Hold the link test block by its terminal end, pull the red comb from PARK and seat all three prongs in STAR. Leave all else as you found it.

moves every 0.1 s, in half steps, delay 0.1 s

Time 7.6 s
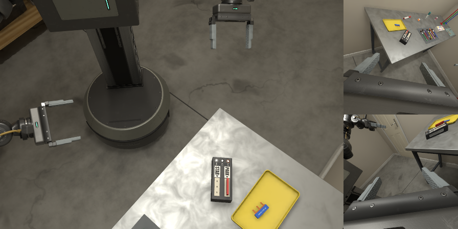C562 R413717361589531533523532408110e310697390 L537693409500561421404477483110e556644524

hold
R500504500 L500504500
R500516500e500516500 L500516500e500516500
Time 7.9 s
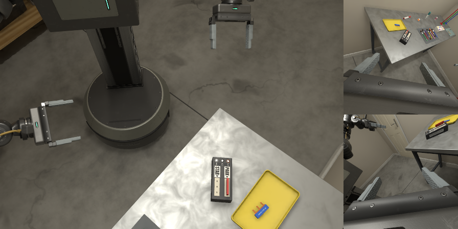C562 R413718361589531533523532408110e310697390 L537693409500561421404477483110e556645524

R500532500e500532500 L500532500e500532500
R500546500e500546500 L500546500e500544500
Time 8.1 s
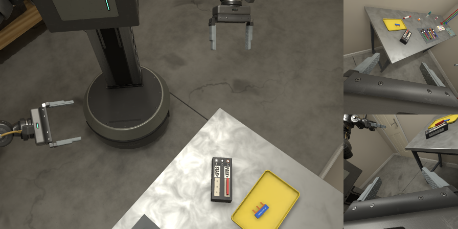C562 R413721362589531533523532408110e310700390 L537696410500561421404477483110e556648524

R500554500e500550500 L500554500e503550498
R500552500e500548500 L500552500e502550499
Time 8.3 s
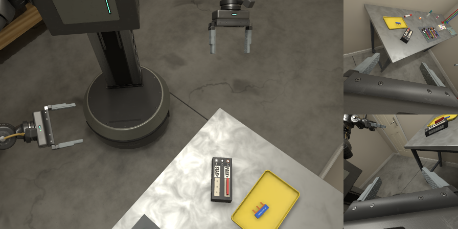C562 R413726361589531533523532408110e310705390 L537701409500561421404477483110e556653524

R500548500e500546500 L500548500e500548500
R500544500e500546500 L500544500e500546500
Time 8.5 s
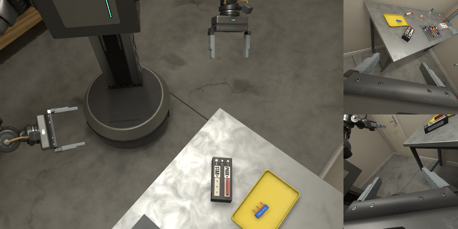C562 R413732361589531533523532408110e310709390 L537708409500561421404477483110e557658524

R498546501e500546500 L498546501e500546500
R500542500e500544500 L498544501e500544500
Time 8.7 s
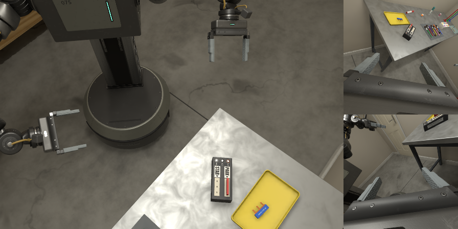C562 R413736361589531533523532408110e310714390 L537711409500561421404477483110e557662524

R500544500e500544500 L500544500e500544500
R500540500e500544500 L500540500e498542501
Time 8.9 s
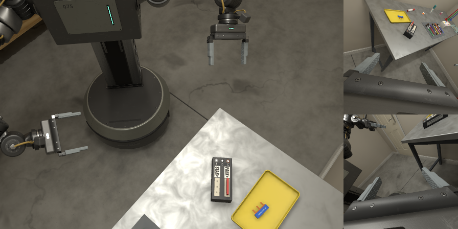C562 R413741361589531533523532408110e310719390 L537717409500561421404477483110e557667524

R500534500e499540498 L500532500e495538503
R500518500e500526500 L500518500
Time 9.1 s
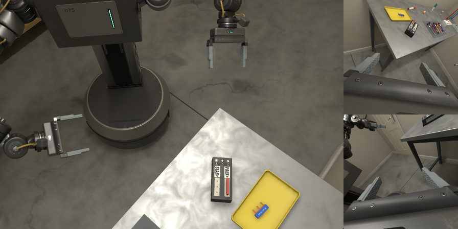C562 R413744361589531533523532408110e310723390 L537719409500561421404477483110e556671524

hold
hold
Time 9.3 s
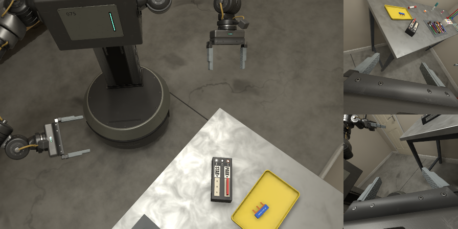C562 R413744361589531533523532408110e310724390 L537720409500561421404477483110e556672524

hold
hold
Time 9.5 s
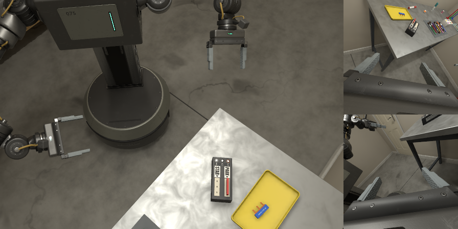C562 R413744361589531533523532408110e310724390 L537720409500561421404477483110e556672524

R520492491497508499466 L498502476499502498482
R545482479494518501500 L495502450500504496500
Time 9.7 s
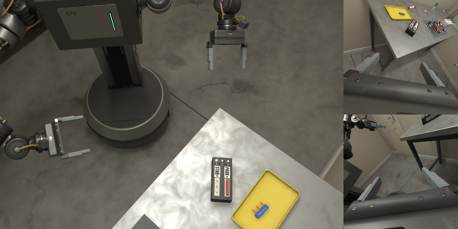C562 R415743361590532530520531407102e310725390 L537720407500560420404478484099e557672522

R571470464489528501500 L492506417500508493500
R587466455488534500500 L491508399500510493500
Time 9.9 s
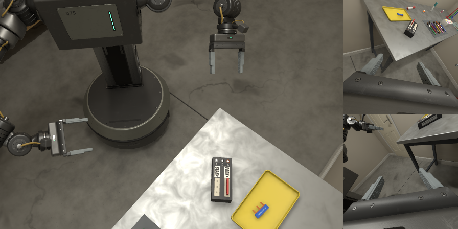C562 R423740356592533519510527404076e313725389 L536721398499561421403481487092e561672513

R587464455488534500500 L491508399499510494500
R578468460488532500500 L492506410498508492500e530534395
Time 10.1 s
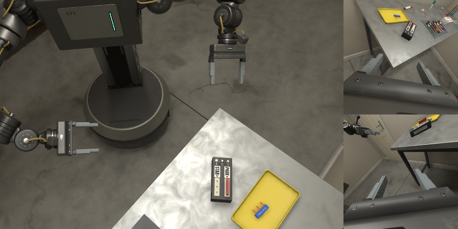C562 R430738353594534510501525403076e317725388 L535722390498561421402482489092e565675500

R573468463488530500500 L495506418498508492500
R575470462488530500500 L494508416498508492500
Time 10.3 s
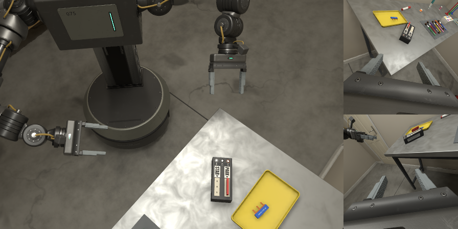C562 R437735349594534499491521403076e322725386 L535722381497561421401485492092e567677491

R577472458488532500500 L492508410498508492500
R583472455488534500500 L488512403498508492500
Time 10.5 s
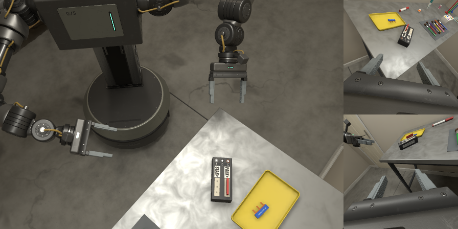C562 R445732345593534488481517403076e328724384 L534723373497561421401488495092e565672482

R591472450487538501500 L489514396498510492500
R595474445487540501500 L490520393498512492500
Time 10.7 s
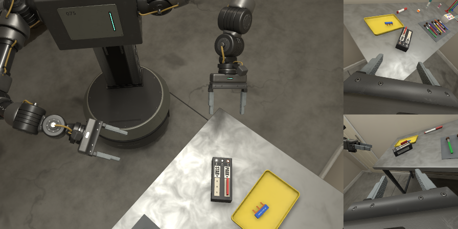C562 R454729340591533475469513406076e337723383 L533725362496561421400490498092e562667472

R597478444485540502500 L490524390498512492500
R595488441485540502500 L489532391499512489500
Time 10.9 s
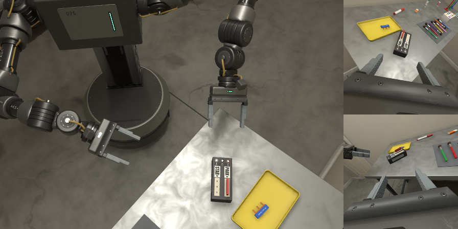C562 R466726333585532458454507411076e347721382 L532728348494561421400494503092e559665461

R593496440485540502500 L487538397499510489500
R576508447488534500500 L488542415498510492500
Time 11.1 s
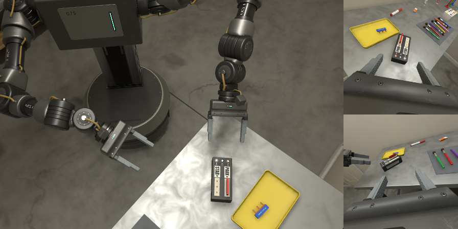C562 R476726327579530446443503418076e359720382 L531733338494561421400498506092e554664450

R557518458491528500500 L492540438497508495500
R531518473493518500500 L496526465
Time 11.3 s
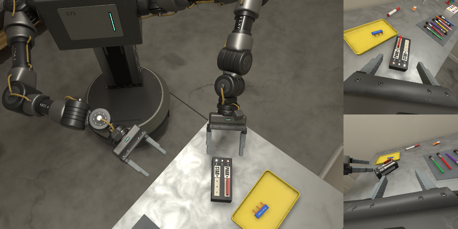C562 R481728323574529439436501423076e367720384 L531737332493561421400499509092e552666443

R514508488496510500500 L497510486498502497500
L496500498
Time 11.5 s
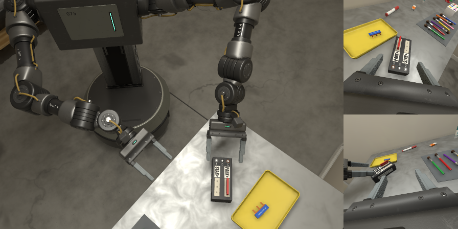C562 R481729322573528437435500424076e370720384 L531738331493560421400500509092e551667441

hold
hold
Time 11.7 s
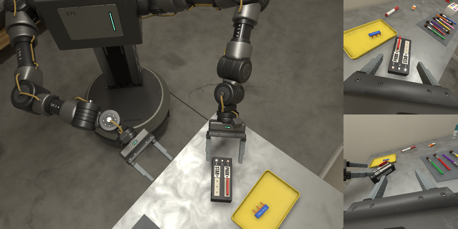C562 R481729322572528437434500425076e370720385 L530737332493560420400500509092e551667441

hold
L497522486
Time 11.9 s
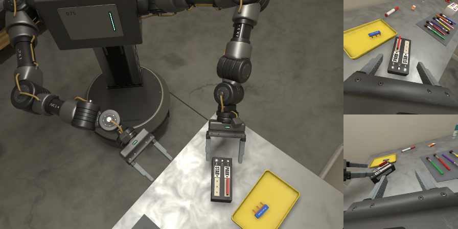C562 R481729322572528437434500425076e370720385 L530738331493560420400500509092e551667441

L493542472
L493558463
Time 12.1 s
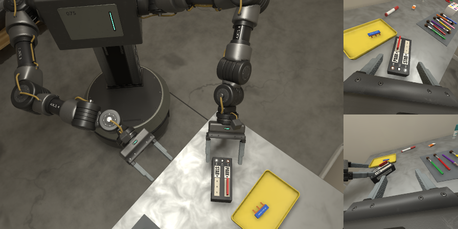C562 R481729323572528437434500425076e370720385 L530742329493560420400500509092e550669437

L495554464
L497544474
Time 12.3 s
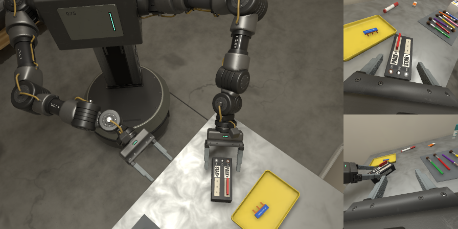C562 R481729322572528437434500425076e370720385 L529748325493560421400500509092e548672432

L497528483
L498514492
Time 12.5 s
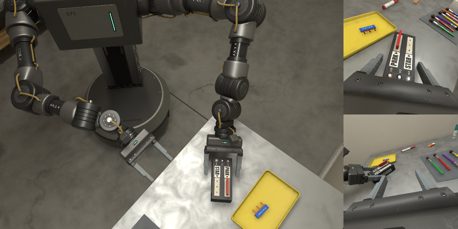C562 R481729322572528437434500425076e370720385 L529751323493560420400500509092e547674430

L500504496
R500500500
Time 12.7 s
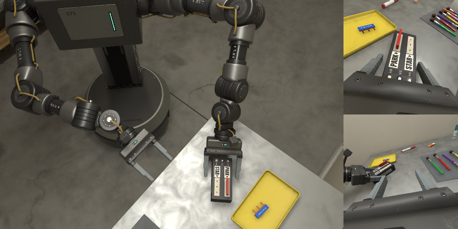C562 R481729322572528437434500425076e370720385 L529752322493560420400500509092e547675429

hold
hold
L498500501500500500460
